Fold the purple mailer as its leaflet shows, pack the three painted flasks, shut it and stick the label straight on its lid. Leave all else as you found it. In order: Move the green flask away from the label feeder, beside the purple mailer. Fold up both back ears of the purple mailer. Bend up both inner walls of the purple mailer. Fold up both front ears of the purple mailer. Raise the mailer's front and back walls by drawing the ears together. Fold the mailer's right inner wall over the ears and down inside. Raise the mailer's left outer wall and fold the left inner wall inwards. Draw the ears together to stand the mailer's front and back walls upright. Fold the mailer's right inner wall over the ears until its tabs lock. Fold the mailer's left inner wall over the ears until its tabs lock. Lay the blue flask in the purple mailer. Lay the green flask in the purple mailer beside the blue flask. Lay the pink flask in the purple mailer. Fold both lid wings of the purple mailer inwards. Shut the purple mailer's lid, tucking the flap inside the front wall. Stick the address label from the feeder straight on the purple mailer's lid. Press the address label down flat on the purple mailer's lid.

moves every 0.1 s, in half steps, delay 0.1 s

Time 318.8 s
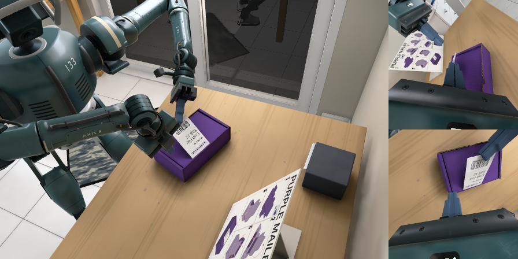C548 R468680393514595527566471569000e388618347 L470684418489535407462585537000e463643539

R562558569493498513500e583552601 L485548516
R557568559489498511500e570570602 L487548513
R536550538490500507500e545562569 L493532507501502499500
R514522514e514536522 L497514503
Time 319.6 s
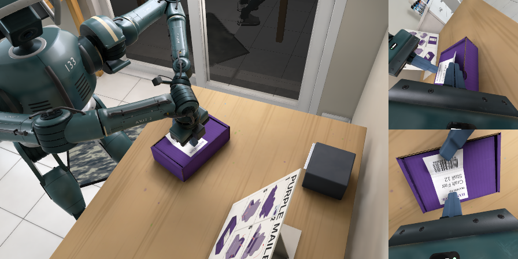C548 R481694408503598521568483571000e408635372 L466694421489535407462585536000e461647541

hold
hold
R500498500
hold
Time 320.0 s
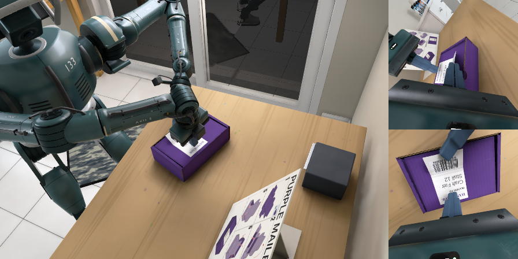C548 R481694408503598521568483571000e408635372 L466694421489535407462585536000e461648541

hold
hold
R500516500
R500530500 L500504500501500501512
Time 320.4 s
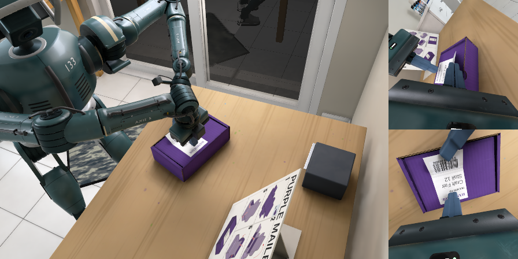C548 R481694408503598521568482571000e408635372 L466694421489535407462585536000e461648541

R500524500
hold
hold
L499500504
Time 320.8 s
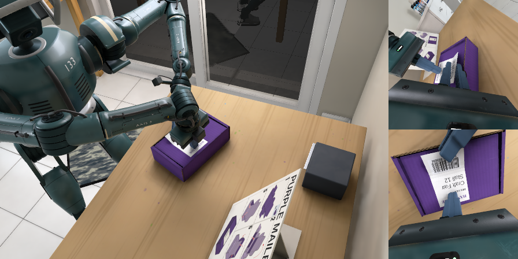C548 R481697408503598521568482571000e409637372 L466694421489535407462585536012e461648540

L502490524
R501508499 L508478549
R501492499 L518470571
R499478501 L528466583503500500518
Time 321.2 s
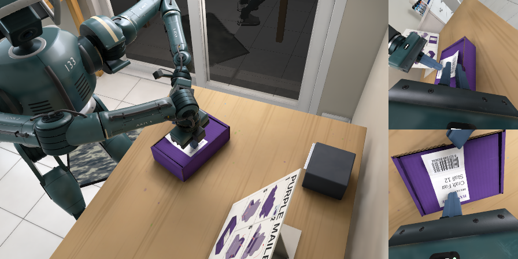C548 R481697408503598521568482571000e409637372 L467691428489535407462585537012e455646545

R489476511 L545464594
R479484521 L558466598500500500540e430500521
R472498526 L569470598499500501532e451510513
R469510529 L573474591499500501540e483512503
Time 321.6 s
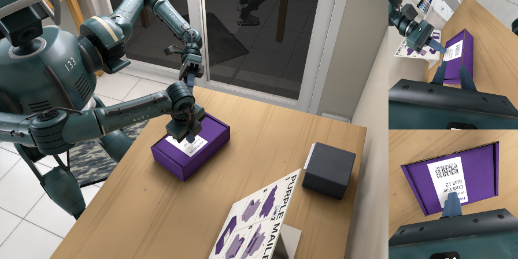C548 R478693411503598521568482571000e408634370 L478683449489536407462585537036e436643552

R480524517 L572480581500502500539e503508500
R494532506 L564486569
R499524501 L540494539500500500500
R500506500 L514496511
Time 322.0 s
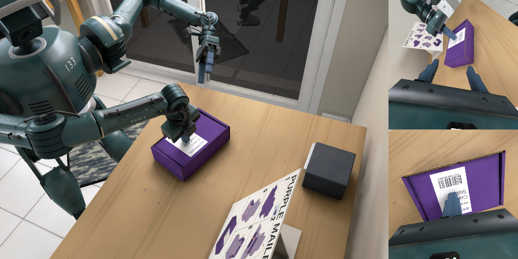C548 R474697414503598521568483571000e407635368 L492680466489536407462585537072e434645552

R500492500
R497478503
R489476511
R479486521
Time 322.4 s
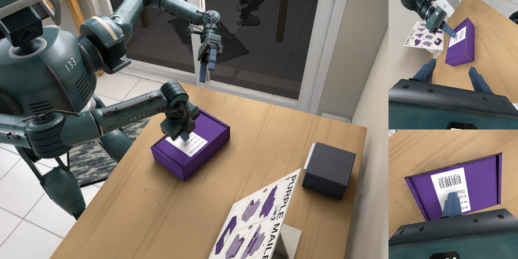C548 R474694415503598521568483571000e407634368 L492679466489536407462585537079e435645552

R472498529
R471510527
R480524517
R493532507e501506501
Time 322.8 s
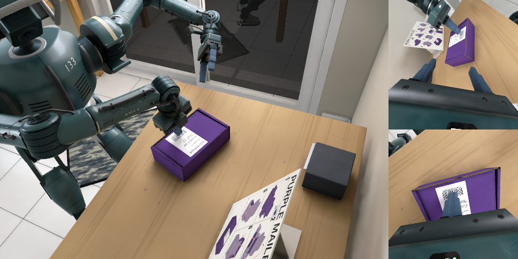C548 R468695420503598521568483571000e405632366 L492679466489536407462585537079e435645552

R499522501e501504501
R500506500
R500486500
R496460496499500499530
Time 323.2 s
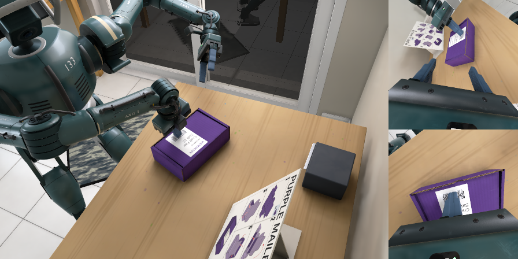C548 R468697421503598521568483571000e405632366 L492679466489536407462585537079e435645552

R476430471494500492500
R454414441489502486540e444424443
R443418424486502483540e426420433
R438430423489502483540e419436432
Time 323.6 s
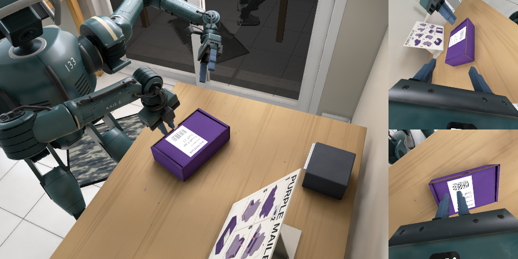C548 R461682412511598515567482572022e399622359 L492679466489536407462585537079e435645552

R441448429498500484540e416464426
R447466440508500489540e421488429
R469484466508500494535
R489494489
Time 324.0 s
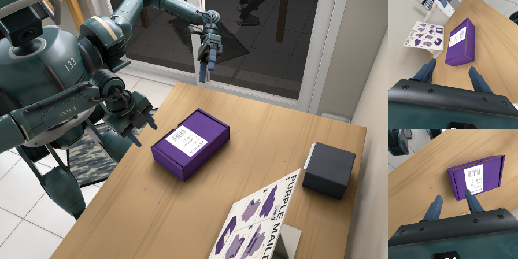C548 R449672398521596515565474571058e381613343 L492679466489536407462585537079e435645552

hold
hold
hold
hold
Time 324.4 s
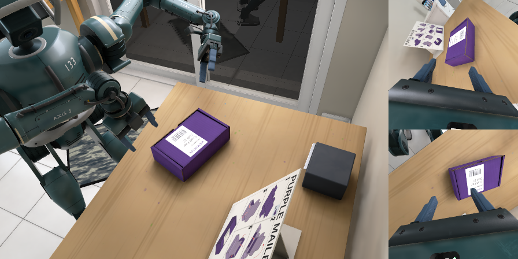C548 R448672398521596516565474571080e379614341 L492679466489536407462585537079e435645552

hold
hold
hold
hold
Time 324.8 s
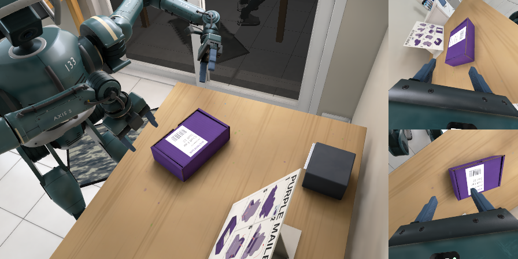C548 R449672398521596516565474571080e379614341 L492679466489536407462585537079e435645552

hold
hold
hold
hold
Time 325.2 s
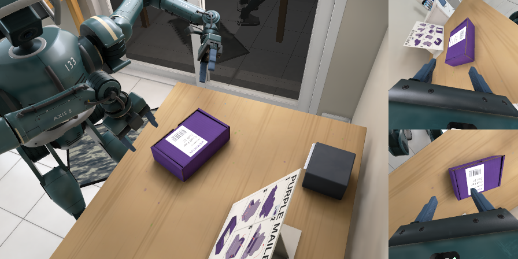C548 R449672398521596516565474571080e379614341 L492679466489536407462585537079e435645552

done
